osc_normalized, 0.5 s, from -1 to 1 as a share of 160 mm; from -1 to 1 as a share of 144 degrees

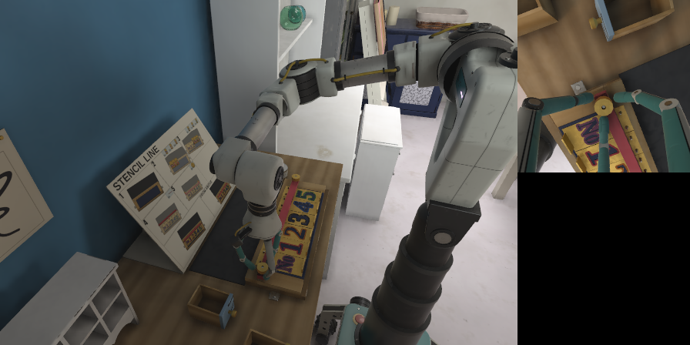R 366 186 56, 0 0 -100, 67 -74 0, 35, tips 0 -24 200, 21 12 200, -20 12 199. Base. Camera 176 634 716, 32 -73 -60, -92 -39 -2

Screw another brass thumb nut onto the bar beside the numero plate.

[0.000, -0.001, -0.001, 0.001, 0.003, 0.420, 0.60, 0.000, 0.000, 0.000, 0.000, 0.000, 0.000, 0.000, 0.000, 0.000, 0.000, 0.000, 0.000]
